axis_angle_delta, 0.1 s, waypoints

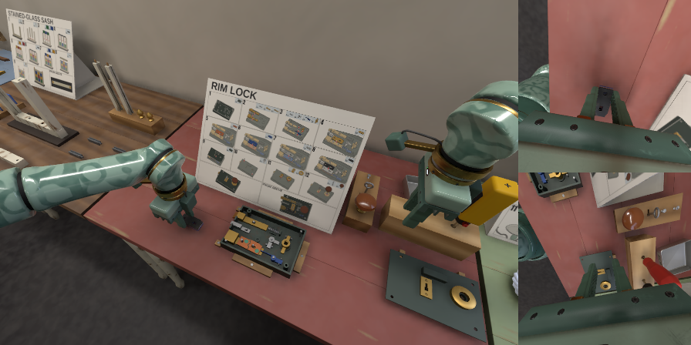R 405 -284 183, 1 1 -100, 91 -42 0, 28. L 491 191 24, 1 0 -100, 91 -41 1, 24. Base. Head 0 48. Camera 164 0 565, 67 0 -74, 0 -100 0

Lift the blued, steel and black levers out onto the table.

right position: 0.0 -0.1 0.0; rotation: -0.15 0.29 -0.94 0.7
left position: 0.0 0.0 -0.3; rotation: 0.04 0.32 -0.95 0.6; gripper: 0.0
base: 0.0 0.0 0.0
head: -0.2 0.1
